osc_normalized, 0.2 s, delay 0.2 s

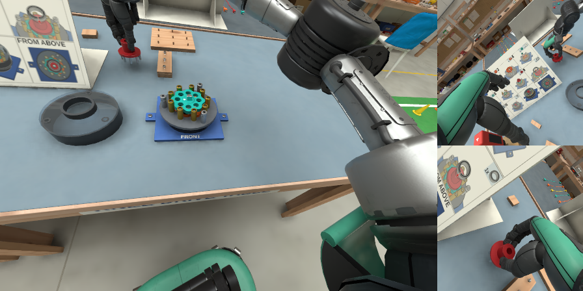R 745 -41 866, 0 0 -100, 93 37 0, 22, tips 16 27 124, 24 63 125, 6 64 126, -10 41 59, -22 40 53. L 531 257 1113, 17 -6 -98, -92 34 -18, 96, tips 15 12 123, 21 -106 124, 4 -106 125, -13 -107 122, -28 -104 102. Base. Head -26 35. Camera 235 -38 1085, 47 -36 -80, -41 -90 16

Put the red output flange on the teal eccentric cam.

[-0.252, -0.085, 0.165, -0.001, 0.006, 0.169, 0.86, 0.002, 0.022, -0.004, -0.001, -0.009, -0.004, 0.001, -0.006, -0.003, 0.000, 0.000, 0.000, -0.002, 0.006, -0.007, 0.000, 0.000, 0.000, 0.000, 0.000, 0.000, -1.00, 0.000, 0.000, 0.000, 0.000, 0.000, 0.000, 0.000, 0.000, 0.000, 0.000, 0.000, 0.000, 0.000, 0.000, 0.000, 0.000, 0.000, 0.000, 0.000, 0.000]
